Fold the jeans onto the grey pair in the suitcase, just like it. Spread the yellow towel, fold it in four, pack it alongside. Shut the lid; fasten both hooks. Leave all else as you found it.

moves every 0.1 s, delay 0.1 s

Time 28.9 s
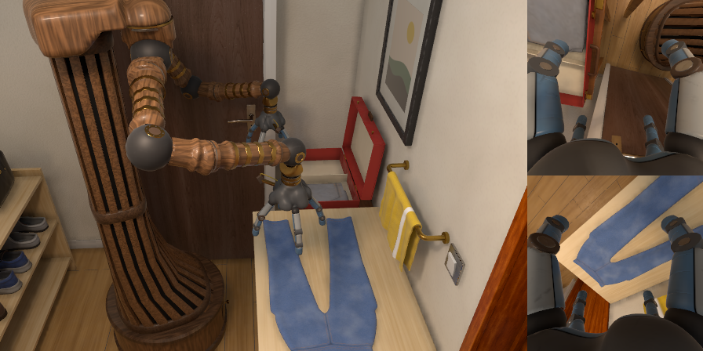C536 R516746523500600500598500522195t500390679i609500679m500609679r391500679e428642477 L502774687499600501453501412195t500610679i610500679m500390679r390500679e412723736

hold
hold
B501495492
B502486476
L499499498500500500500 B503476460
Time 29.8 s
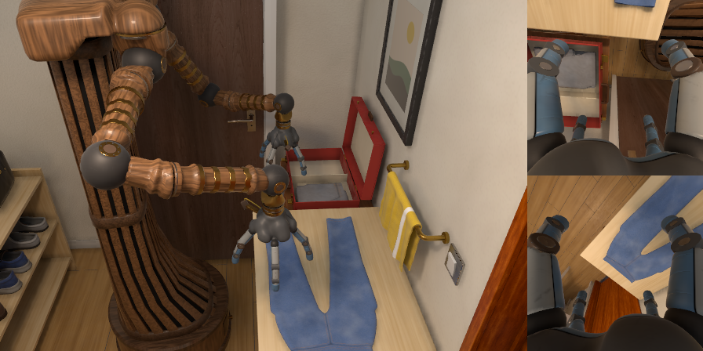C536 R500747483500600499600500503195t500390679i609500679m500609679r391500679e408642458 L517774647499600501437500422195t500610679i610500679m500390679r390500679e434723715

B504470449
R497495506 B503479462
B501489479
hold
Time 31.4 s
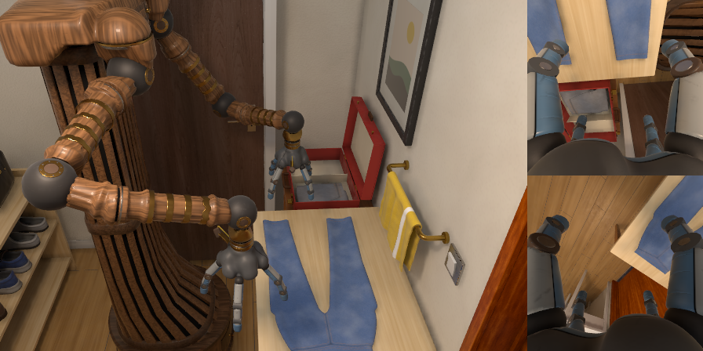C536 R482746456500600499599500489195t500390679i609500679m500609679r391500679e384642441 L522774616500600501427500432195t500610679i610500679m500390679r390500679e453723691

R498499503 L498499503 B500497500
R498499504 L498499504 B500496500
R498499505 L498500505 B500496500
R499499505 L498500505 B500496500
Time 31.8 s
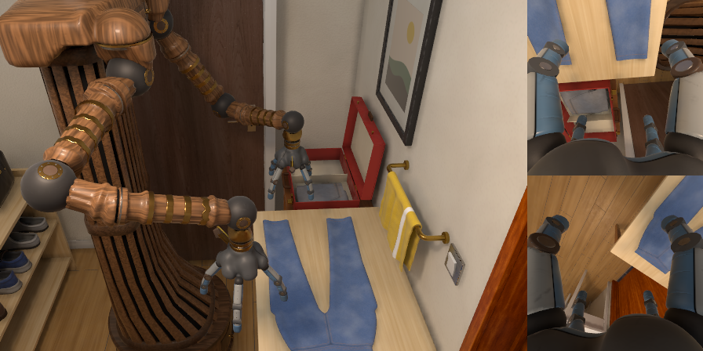C536 R482747455500600499599500489195t500390679i609500679m500609679r391500679e384643440 L522774616500600501427500432195t500610679i610500679m500390679r390500679e452723690

R499499507 L499499506 B500495500
R498499508 L499499507 B501494500
R498499508 L498499508 B501493500
R498499508 L498500508 B500492500
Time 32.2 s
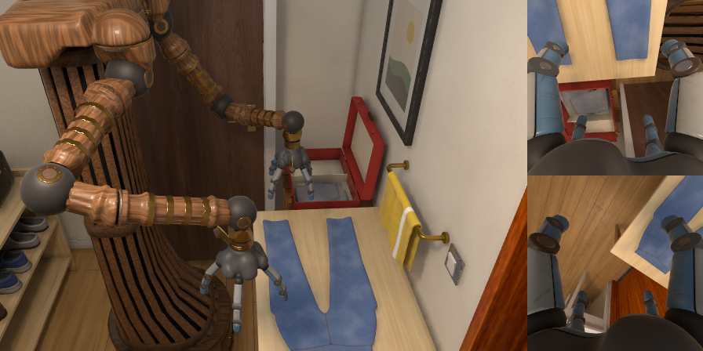C536 R482746456500600499599500489195t500390679i609500679m500609679r391500679e385643438 L522774616500600501427500432195t500610679i610500679m500390679r390500679e451724689

R498499508 L498500508 B500492500
R497498509 L497499509 B500491500
R498498510 L498499511 B500490500
R498499511 L498499511 B501490500
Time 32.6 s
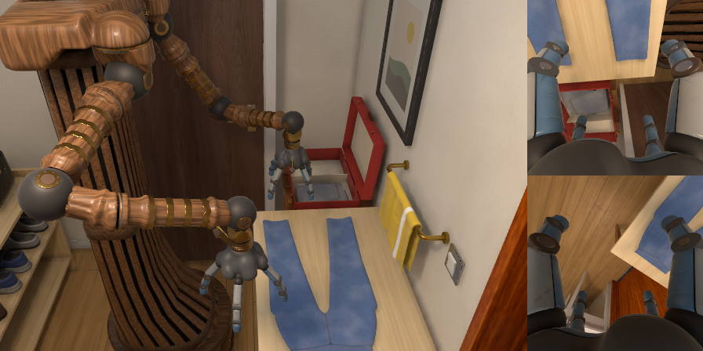C536 R482746455500600499599500489195t500390679i609500679m500609679r391500679e385644434 L522774616500600501427500432195t500610679i610500679m500390679r390500679e449725687

R498499511e506498499 L498499511 B501490500
R498499512e505498499 L499500512 B500489501
R498499513 L498500512 B500488501
R497499513 L497499513e498499507 B501487500
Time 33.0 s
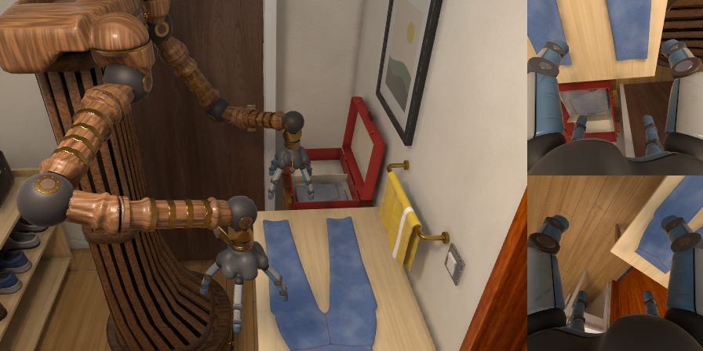C536 R482746455500600499599500489195t500390679i609500679m500609679r391500679e386643429 L522774616500600501427500432195t500610679i610500679m500390679r390500679e447726684

R497499513 L497499513 B501487500
R498499514 L498500514 B500487500
R498499515 L498500514 B500486500
R496499515 L498499515 B501485500
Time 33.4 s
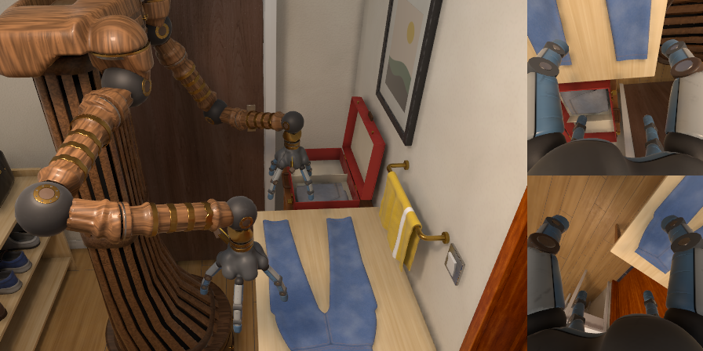C536 R482746455500600499599500489195t500390679i609500679m500609679r391500679e388644424 L522774616500600501427500432195t500610679i610500679m500390679r390500679e444726681

R496499515 L497499515 B501485501
R498500515 L497500515 B501485501
R498499516 L498500516 B501485500
R497499516 L498499516 B500484500
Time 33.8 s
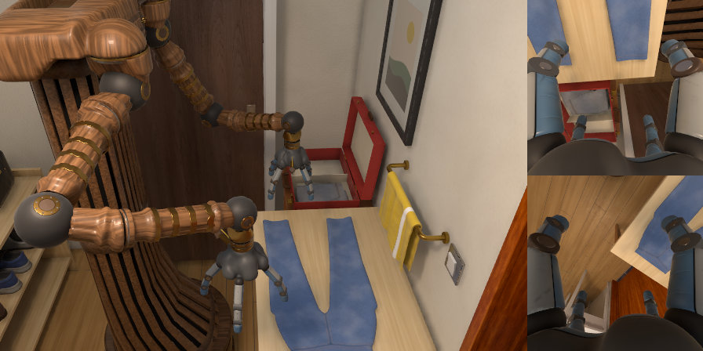C536 R482747455500600499599500490195t500390679i609500679m500609679r391500679e390646417 L522774615500600501427500431195t500610679i610500679m500390679r390500679e441727677

R497499517 L497499516e497499508 B500484500
R497499517 L497499517 B501484500
R497499516 L497500517 B501483500
R497499517 L498500517 B501483501
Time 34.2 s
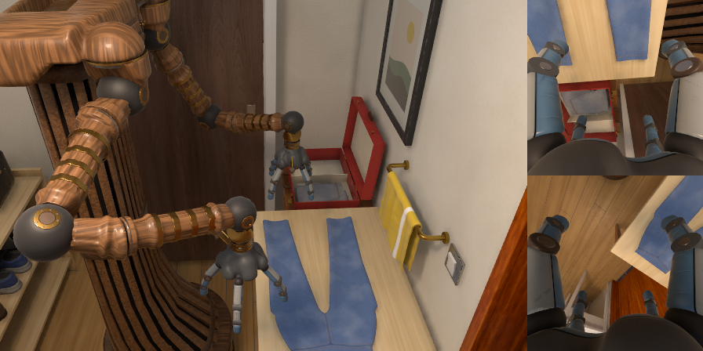C536 R482746455500600499599500489195t500390679i609500679m500609679r391500679e392648410 L522774615500600501427500432195t500610679i610500679m500390679r390500679e439728673

R497499517e509503500 L498499517 B501483501
R497499517e509503500 L497499517 B500483500
R497499518e509504500 L497500517 B500483500
R496499518 L497500517 B501483500
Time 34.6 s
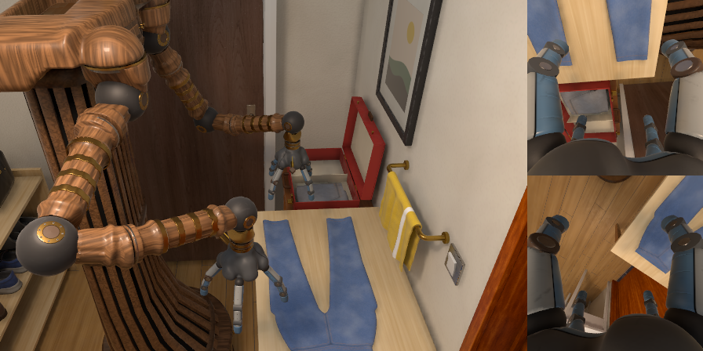C536 R482746454500600499599500490195t500390679i609500679m500609679r391500679e396649403 L522774615500600501427500431195t500610679i610500679m500390679r390500679e436728667

R497499518500501500500 L497499518 B501483500
R498499517 L498499517 B501483500
R497499516 L498500517500501500500 B501483501
R497499517 L497500517 B501483501
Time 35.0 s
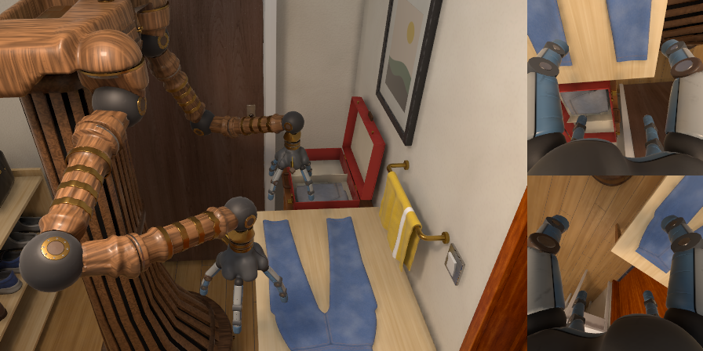C536 R482746454500600499599500489195t500390679i609500679m500609679r391500679e400652395 L522774615500600501427500432195t500610679i610500679m500390679r390500679e433729662

R497499518 L497499517e497498508 B500483500
R497499517 L497499516e498497509 B500483500
R497499516 L497499517 B501483500
R497499516 L497500516 B501484500
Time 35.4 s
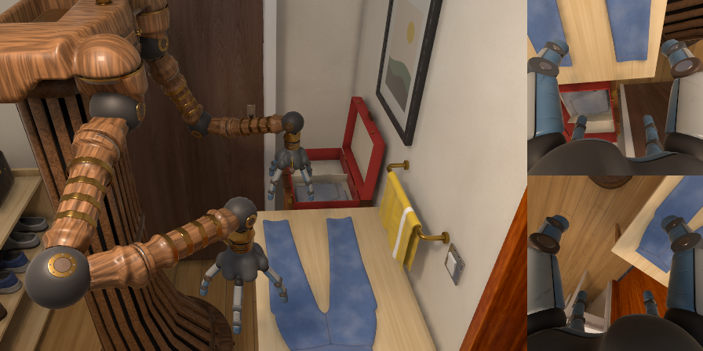C536 R482746454500600499599500489195t500390679i609500679m500609679r391500679e405655388 L522774614500600501427500432195t500610679i610500679m500390679r390500679e431728658

R497500516 L498500516 B500484500
R497500516 L498500516 B500485501
R497499516 L497499515 B501485501
R497499516 L497499515 B501485500
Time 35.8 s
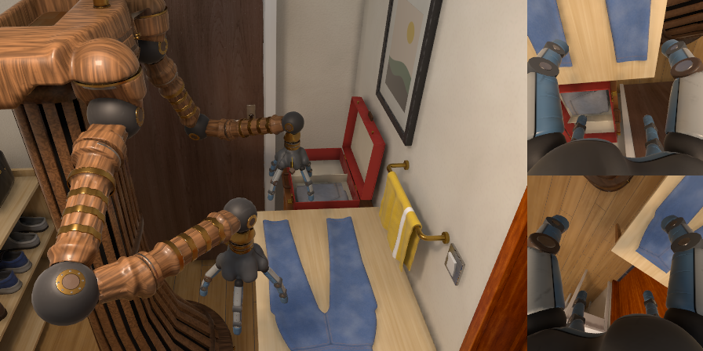C536 R482746454500600499599500489195t500390679i609500679m500609679r391500679e409658382 L522774614500600501427500432195t500610679i610500679m500390679r390500679e428728653

R497499515 L498500515 B501485500
R498499514 L498500514 B501486500
R498499514e513504502 L498500514e499497508 B500487500
R497499513 L498500513 B500487500
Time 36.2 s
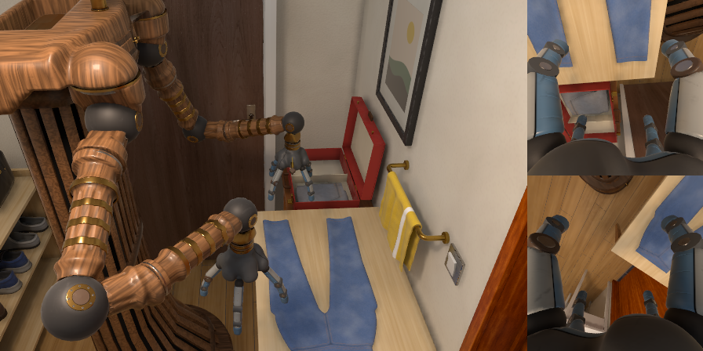C536 R482746454500600499599500489195t500390679i609500679m500609679r391500679e414661377 L523774614500600501427500432195t500610679i610500679m500390679r390500679e427728648

R497499513 L497499514 B501487500
R497499513 L497499512 B501488501
R498500512 L498500511 B500489501
R498499511 L498500511 B500489500
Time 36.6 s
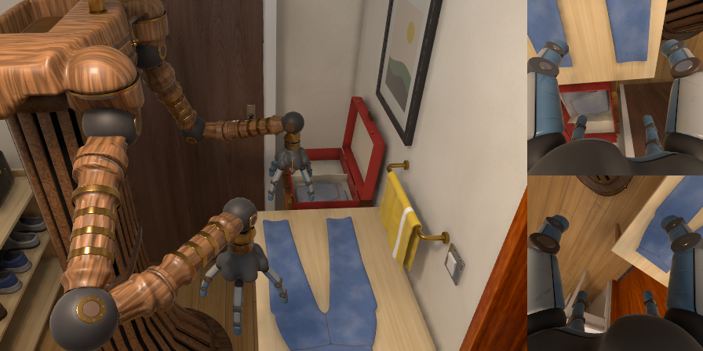C536 R482746454500600499599500489195t500390679i609500679m500609679r391500679e419663372 L522774614500600501427500432195t500610679i610500679m500390679r390500679e426727645

R497499511 L498499511 B500490500
R497499510 L498499510 B500490500
R498499509 L498500510 B501491500
R498499509 L498500509 B501492500
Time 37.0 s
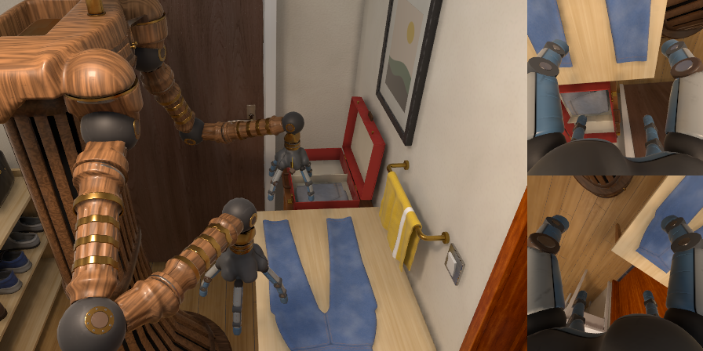C536 R482746453500600499599500489195t500390679i609500679m500609679r391500679e423666369 L522774614500600501427500432195t500610679i610500679m500390679r390500679e425727642

R499500509 L498500508 B500493500
R498500508 L498500507 B500493500
R497499507 L498499506 B500493500
R498499506 L498499506 B500494500
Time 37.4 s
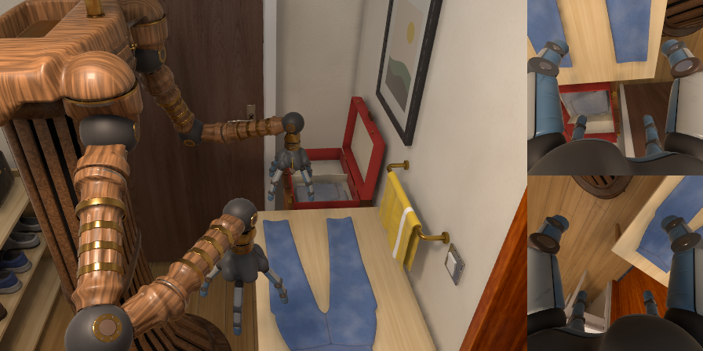C536 R482746453500600499599500489195t500390679i609500679m500609679r391500679e426668367 L522774614500600501427500432195t500610679i610500679m500390679r390500679e424727639

R498499504 L498499505 B500496500
R498499504 L499500504 B501496500
R499499505 L499500504e502497505 B500497500
L499500503 B500498501
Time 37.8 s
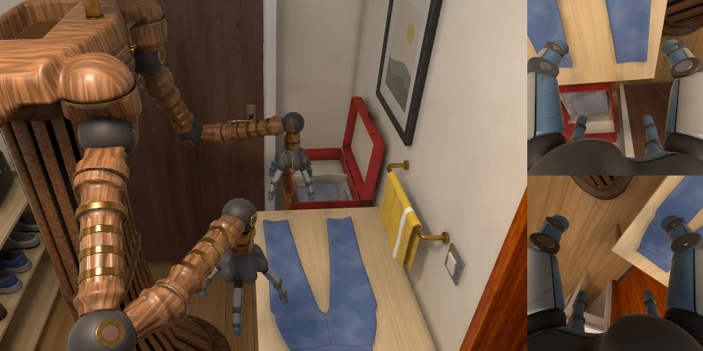C536 R482746453500600499599500489195t500390679i609500679m500609679r391500679e428669365 L522774613500600501427500432195t500610679i610500679m500390679r390500679e424727637

R499499502 B500498500
R498499502 L498499502
hold
hold
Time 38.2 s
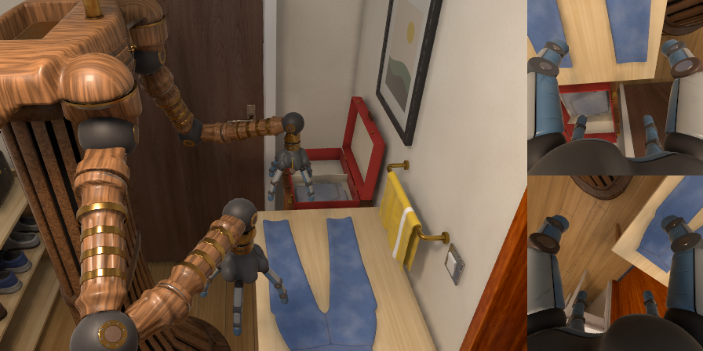C536 R482746453500600499599500489195t500390679i609500679m500609679r391500679e429669364 L522774613500600501427500432195t500610679i610500679m500390679r390500679e424726638

hold
hold
Li506500498r494500498
Li516500493r484500493
